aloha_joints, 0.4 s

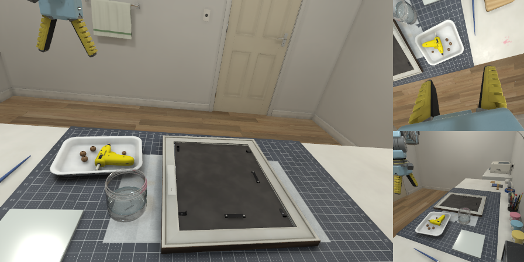R joints 53 30 0 1 0 -31 -54, 542 -585 290, 0 0 -100, 0 -100 0, 92. Torso joints 442. Base. Camera 1178 -310 436, -87 13 -48, 8 99 12
[0.924, 0.526, 0.007, 0.013, -0.001, -0.543, -0.939, 1.00, 0.442, 0.000, 0.000, 0.000]

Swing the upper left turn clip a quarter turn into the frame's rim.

[0.985, 0.573, -0.045, -0.069, 0.012, -0.481, -0.918, 0.82, 0.442, 0.000, 0.000, 0.000]
